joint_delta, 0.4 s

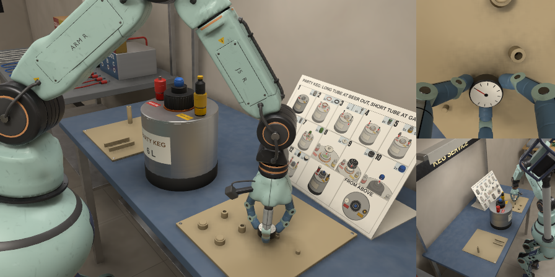R joints 40 35 105 12 33 -91, 348 -319 26, 0 1 -100, 76 65 1, 37, tips 0 -26 147, 23 13 148, -23 13 147. Torso joints 222. Base. Camera -136 -755 556, 53 73 -43, 81 -59 1

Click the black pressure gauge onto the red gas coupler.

R500497500499503501484t500509497i487492495m512493496
